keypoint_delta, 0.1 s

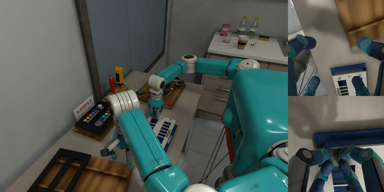R 63 693 776, 0 100 1, 27 1 -96, 16, tips 0 -14 124, 15 0 123, 0 15 123, -14 0 123. L -53 510 370, 1 100 0, -99 1 -16, 76, tips 0 45 123, 44 0 123, 0 -45 123, -44 0 123. Base. Camera 757, 0 59 81, 100 0 0

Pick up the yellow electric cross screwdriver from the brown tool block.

R500500500499500504501500496t500499500i500500500m500501500r499500500 L500500500496500499505500500t500499500i500500500m500500500r500500500 B500500500
